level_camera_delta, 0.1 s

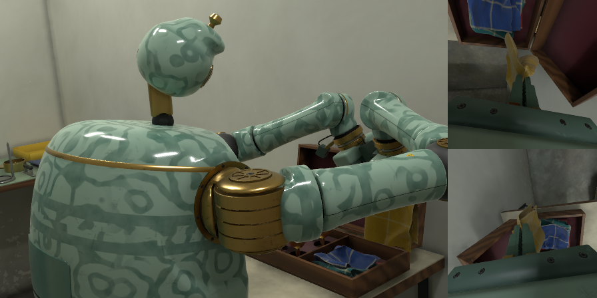R 361 381 1130, 26 95 18, -74 32 -59, 3. L 321 379 1186, 44 89 -11, 75 -30 59, 3. Base. Camera 586, -2 21 98, 100 8 0

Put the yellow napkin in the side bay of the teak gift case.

R488502515501500498502 L487502515502500499503 B500500500
